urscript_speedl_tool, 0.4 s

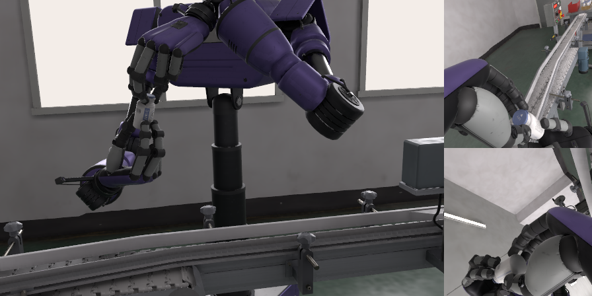R -234 209 1259, 34 -94 -5, 71 29 -64, 37, tips 25 50 218, 43 113 219, 10 115 220, -18 75 98, -39 74 89. L -208 124 1255, -32 94 4, 51 14 85, 28, tips 24 -54 217, 42 -108 219, 11 -109 219, -18 -76 97, -39 -74 89. Camera 1391, -1 22 98, 100 3 0

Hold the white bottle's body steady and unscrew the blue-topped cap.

speedl(in_tool([0.000, 0.000, 0.000, 0.00, 0.00, 0.00]), a=5) # right
rq_move(222) # right
set_thumb([0.000, 0.000, 0.000]) # right
set_index([0.000, 0.000, 0.000]) # right
set_middle([0.000, 0.000, 0.000]) # right
set_ring([0.000, 0.000, 0.000]) # right
set_little([0.000, 0.000, 0.000]) # right
speedl(in_tool([0.002, 0.002, 0.000, 0.00, 0.00, -0.67]), a=5) # left
rq_move(234) # left
set_thumb([0.002, 0.015, 0.006]) # left
set_index([0.001, -0.009, 0.004]) # left
set_middle([-0.001, -0.006, 0.005]) # left
set_ring([0.000, 0.000, 0.000]) # left
set_little([0.000, 0.000, 0.000]) # left
